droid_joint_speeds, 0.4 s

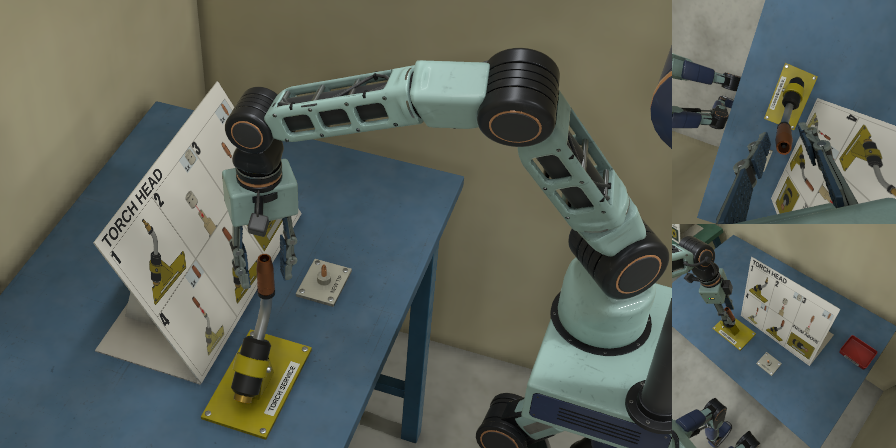R joints -44 27 -36 91 17 67 56, 511 157 1015, -1 1 -100, 78 62 0, 50. Torso joints 320. Camera -19 1188 2217, 27 -67 -69, -93 -38 0

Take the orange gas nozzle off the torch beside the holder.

[0.01, 0.02, 0.01, 0.03, 0.02, -0.05, -0.01, 0.63, 0.000]
